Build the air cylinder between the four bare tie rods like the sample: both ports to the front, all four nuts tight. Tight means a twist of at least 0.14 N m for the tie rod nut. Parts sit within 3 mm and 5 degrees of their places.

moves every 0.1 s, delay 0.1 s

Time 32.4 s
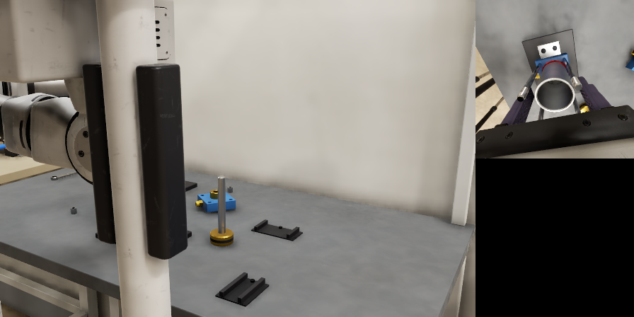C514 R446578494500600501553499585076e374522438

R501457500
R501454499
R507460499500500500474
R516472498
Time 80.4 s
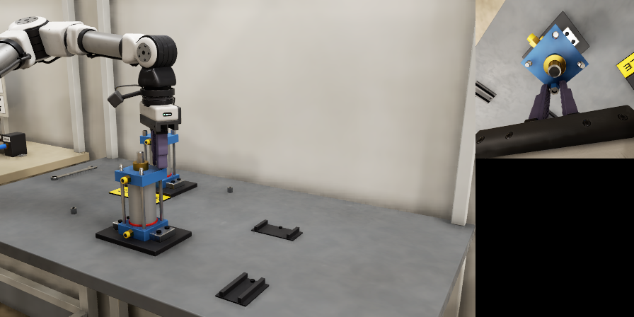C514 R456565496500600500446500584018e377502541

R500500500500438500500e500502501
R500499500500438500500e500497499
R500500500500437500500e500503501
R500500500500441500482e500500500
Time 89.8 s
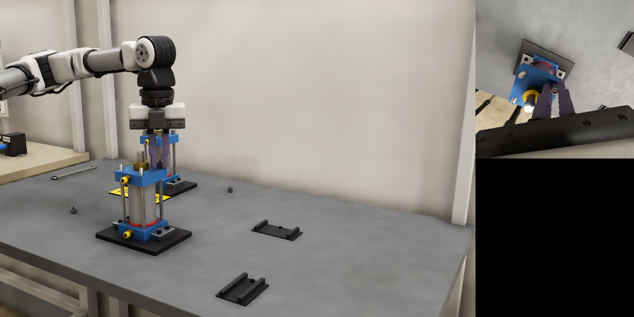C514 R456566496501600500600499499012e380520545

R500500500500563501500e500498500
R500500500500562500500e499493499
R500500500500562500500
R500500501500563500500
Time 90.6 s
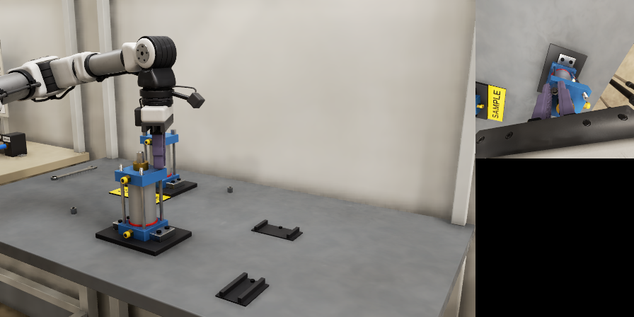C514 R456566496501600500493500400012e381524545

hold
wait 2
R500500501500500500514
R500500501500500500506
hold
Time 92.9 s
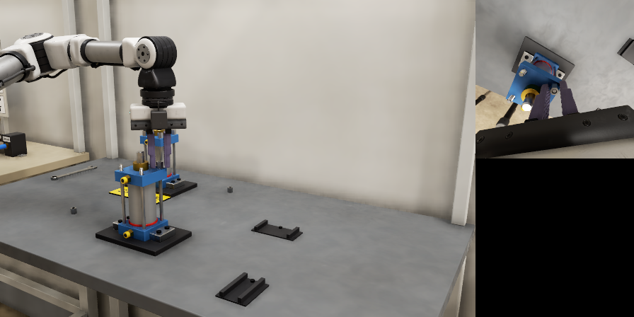C514 R456566496500600500596500529018e378509543

R500500500500437499500e497485496
R500500500500437500500
R500500500500438500500e499498500
R500500500500438500500
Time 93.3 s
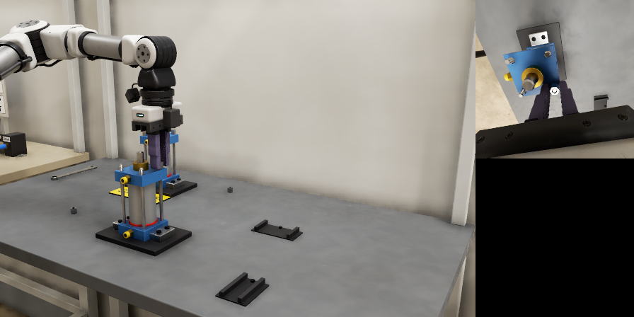C514 R456566496500600500539500592018e377503542

R500500500500438500500e499502501
R500500500500438500500e500501500
R500500499500438500500e500500500
R500500500500437500500e500502501
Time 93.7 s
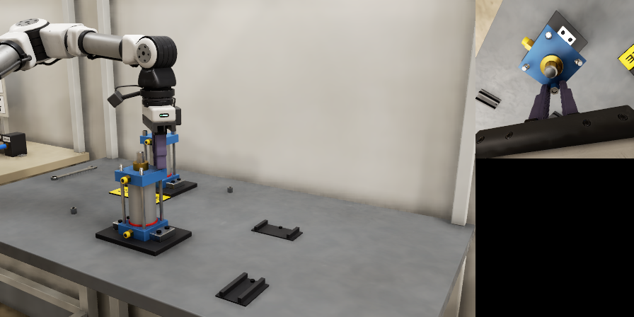C514 R456566496500600500455500589018e377503542

R500500500500437500500
R500500500500438500500e500501500
R500500500501438500500e500500500
R500500500500438500500
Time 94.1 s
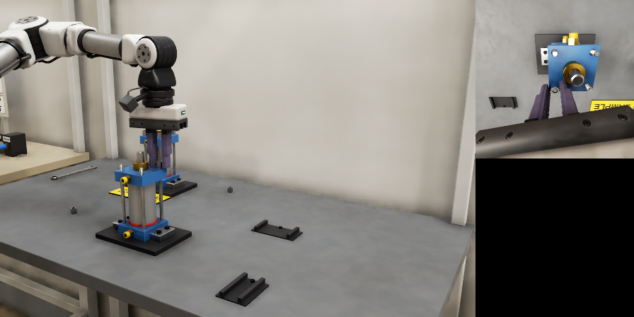C514 R456566496501600500403501523018e377502541

R500500500500450500482
R500500500500474500500
R500500500500492500500
hold
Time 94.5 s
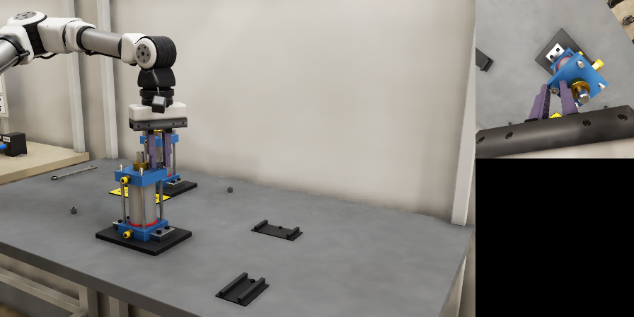C514 R456566496501600500409501458016e377499540

hold
hold
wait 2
R500500501500524500500
R500500501500547500500e503519506
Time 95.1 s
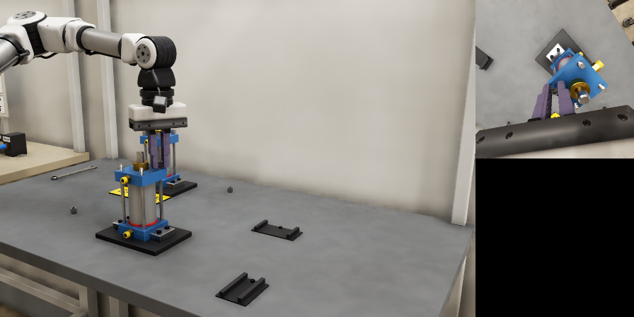C514 R456566496501600500409501458012e377499540

R500500501500559500500
R500500501500560500500
R500500501500560500500
R501500501500560500500
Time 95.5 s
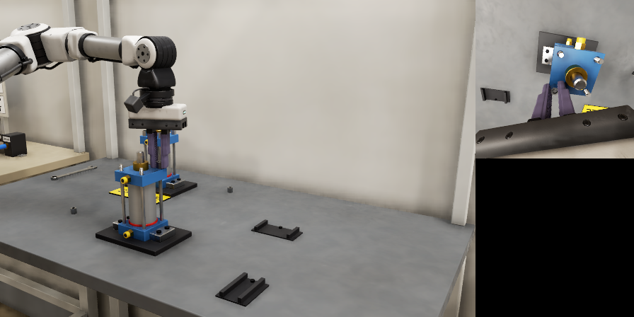C514 R456566495501600500404501528012e378506543

R501500501500560500500
R501500501500561500500e504520504
R501500501500561500500
R501500501500560500500
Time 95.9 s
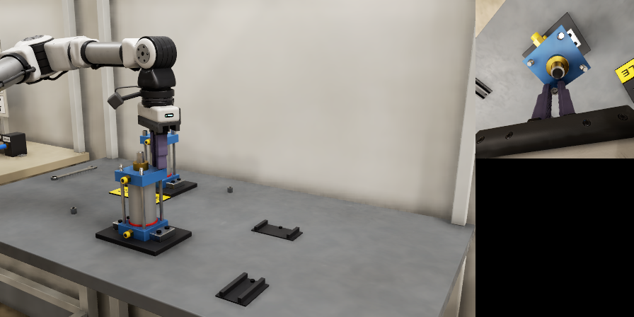C514 R455566496500600500457500590012e379513544

R501500501500560499500
R501500500500560500500
R501500500500560500500
R501500500500560500500
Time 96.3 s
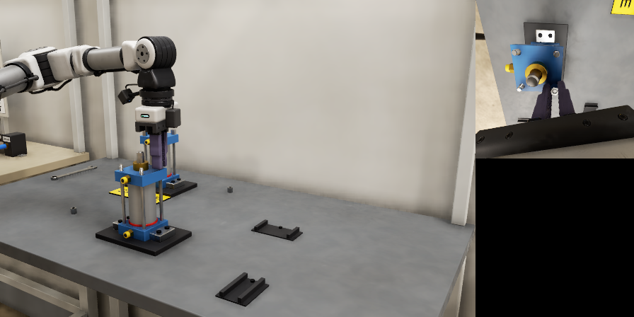C514 R455566496500600500539500592012e380519545

R501500500499561500500e499498500
R501500500499561500500
R501500500500560500500
R500500500500556500500
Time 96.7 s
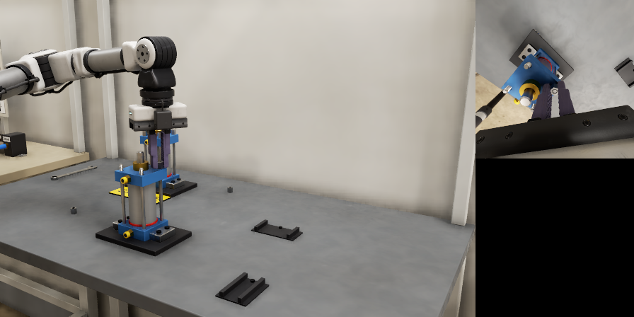C514 R456566496500600500595500532012e380520545

R500500500500537500500
R500500500500516500500
hold
hold
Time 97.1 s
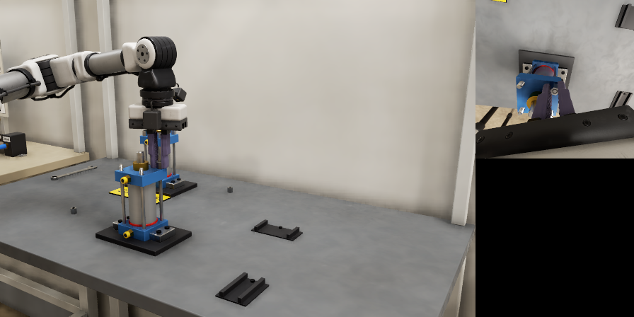C514 R456566496500600500598500479012e381523545

R500500500500500500515
R500500500500500500506
hold
hold
hold
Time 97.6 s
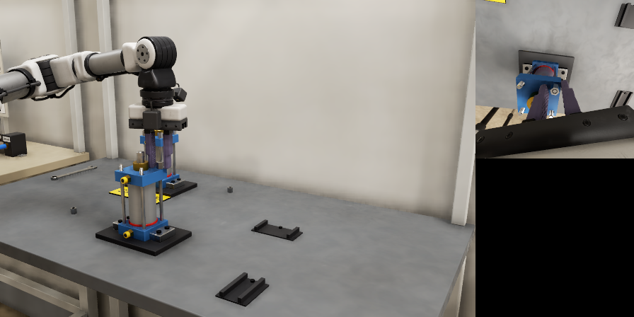C514 R456566496501600500598499478026e381523545

hold
R500499500
R500493500e498487499
R500485500e497475497
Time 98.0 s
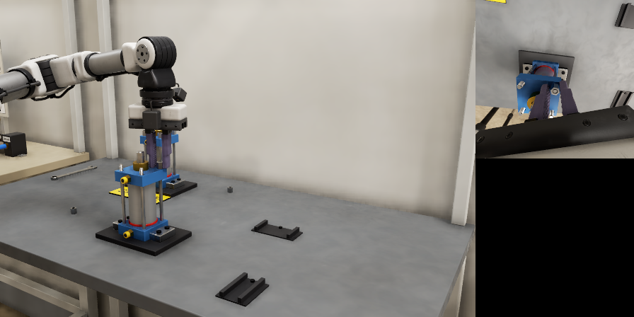C514 R456566496500600500598500479018e381523545

R498472501e495470496
R496464502500499500512e493475497
R489467507e483475498
R482478510500495500500e473475498
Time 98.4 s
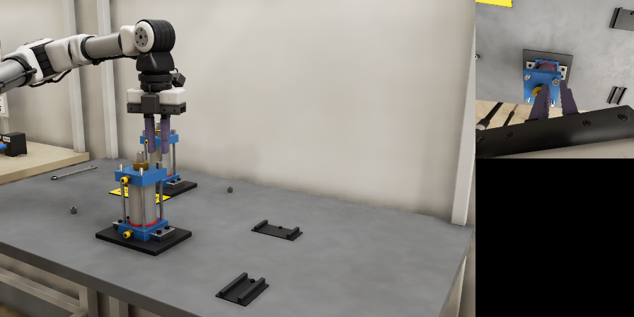C514 R455556496500600501598500479018e379512544

R480491511500483500500e470479498
R480501511500470500500e471486499
R474513516500461500500e463495501
R464521520499457500500e454507502
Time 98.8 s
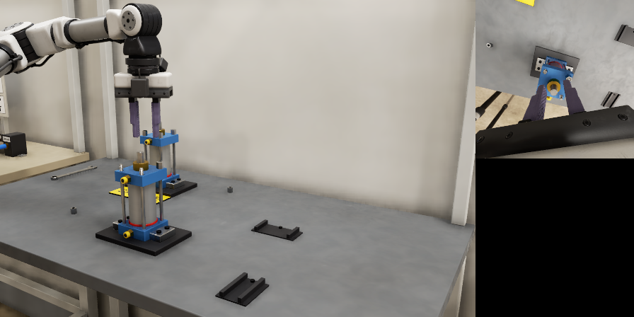C514 R447551500501600501600499501030e368504543

R457525524499455500500e445511500
R456526525500455500500e442508496
R456527525500455500500
R456527524500455500500
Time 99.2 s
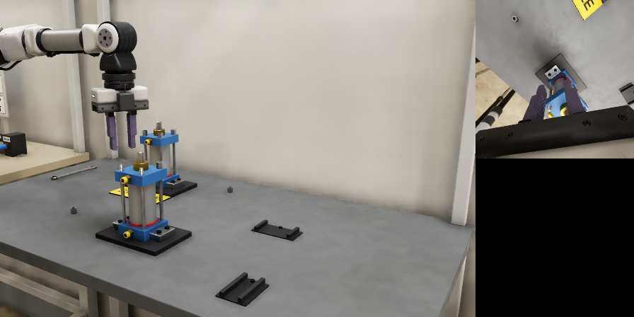C514 R432560510501600500581499559030e347507543

R455527525500455500500
R456526525500455500500
R458526524500455500500
R461525522500456501500
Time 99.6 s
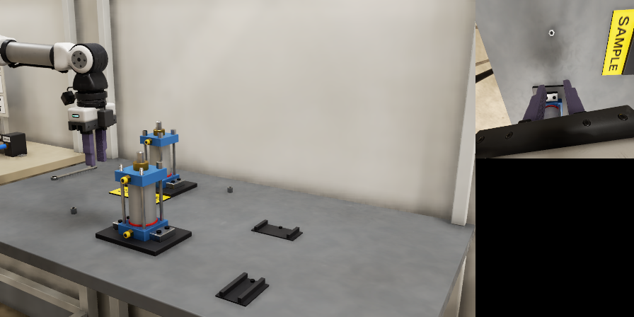C514 R414571520501600500530500595030e324509536

R467527519500461501500
R473530515500468500500
R481537511500481500500
R487542507
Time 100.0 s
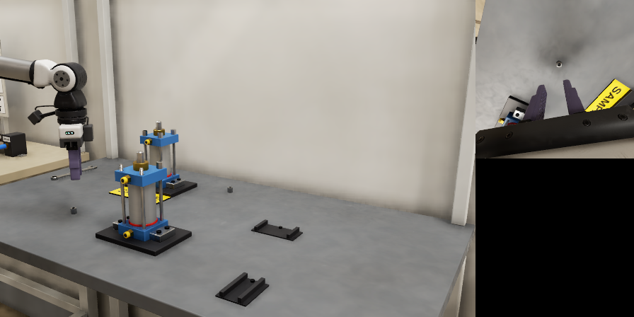C514 R400583528501600500476500597030e310511529

R494535504
R498523501
R500510500501500500500
R500504500
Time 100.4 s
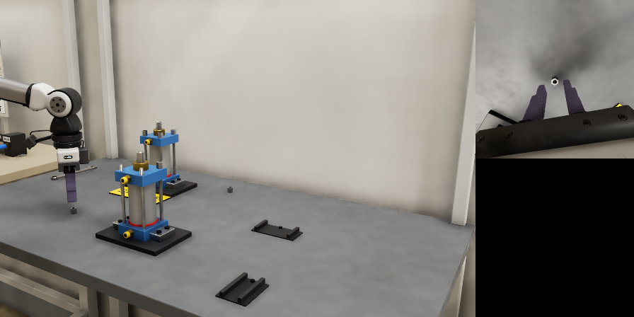C514 R396596530501600500470500595030e308517529

hold
hold
hold
R500500500500503500500
R500501500500508500500
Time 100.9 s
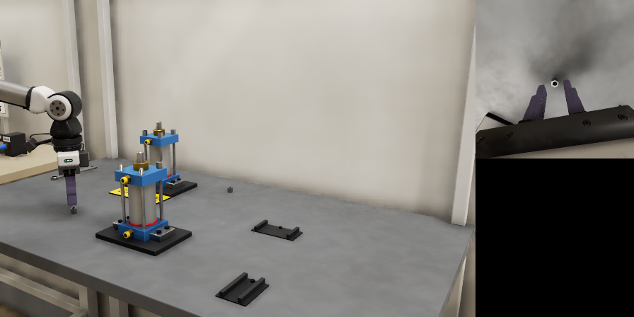C514 R396598530500600500469500595030e308518529

R501503500500514500500
R501505500500519500500
R501510500500517500500
R501513500500512500500
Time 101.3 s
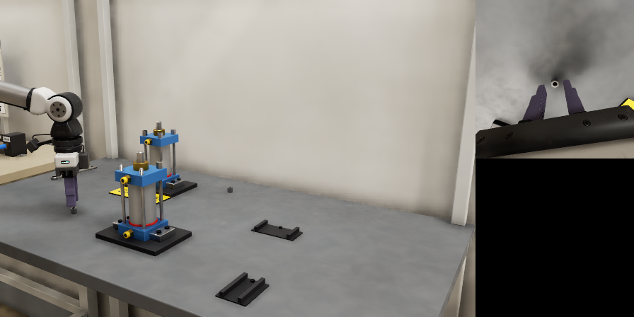C514 R397599530500600500486500599030e308518529

R501514500500506500500
R500511500e503510502
R500508500
R500505500
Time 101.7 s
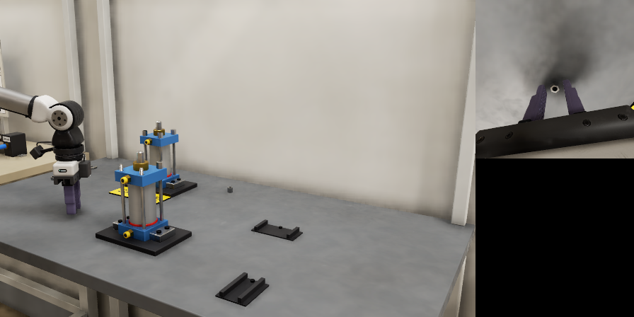C514 R397604530500600500498500600030e309521530

hold
hold
R500499500
R500497500500500500470
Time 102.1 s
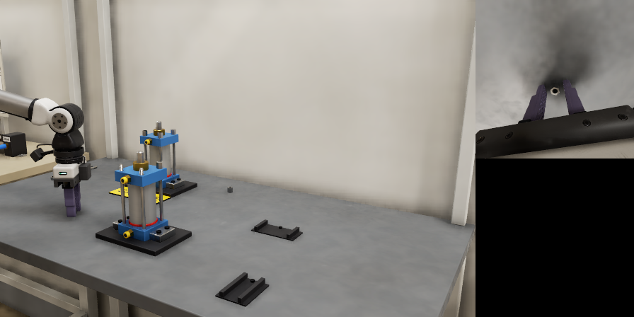C514 R397605530500600500498500600030e309522530

hold
hold
hold
hold
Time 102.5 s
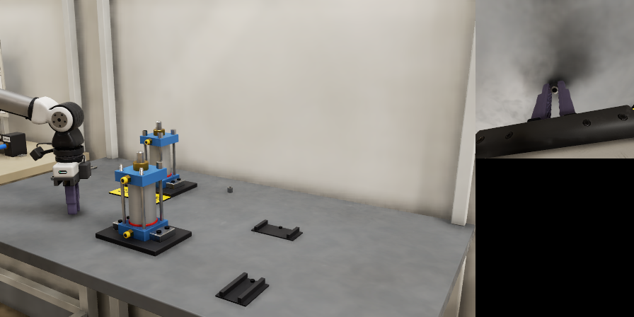C514 R397604530500600500498500600013e309522530

hold
R500499500
R500494500
R500486499
R504475496500499500500
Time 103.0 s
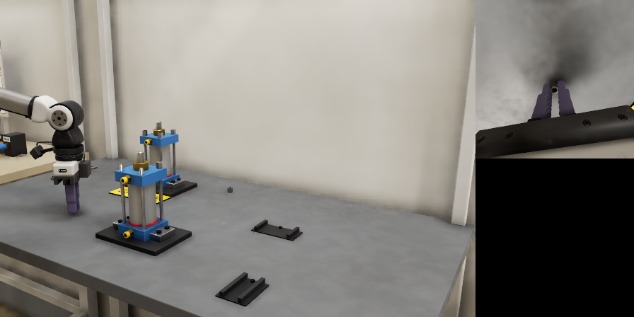C514 R397603530500600500498500600012e309521530

R508467492500496500500
R514468487499482500500
R518473483499468501500
R524474478500459500500
